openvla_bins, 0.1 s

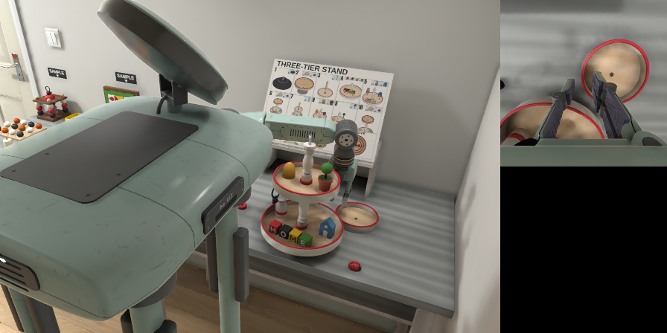R 295 103 1333, 4 81 58, 91 22 -36, 31. Base. Camera 816, 1 -87 -49

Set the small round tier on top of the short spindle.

128 132 132 129 128 128 65 128 128 128
